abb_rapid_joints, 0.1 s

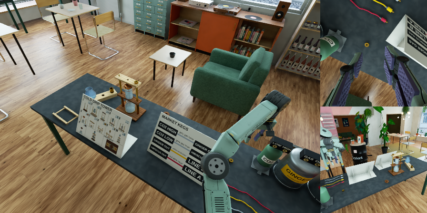R joints -41 120 76 61 68 115 123, 774 46 377, -1 0 -100, -47 88 1, 40. Torso joints 611. Base. Camera 80 225 1073, 65 32 -69, 48 -88 5
MoveAbsJ [-40.8,120.3,76.0,61.4,67.7,115.5,122.6], vmax, fine, tool0;
g_MoveTo 40.1;
Set_torso [610.8];
Set_base [0.0,0.0,0.0];

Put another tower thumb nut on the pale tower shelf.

Set_base [-12.8,-26.9,-1.0];
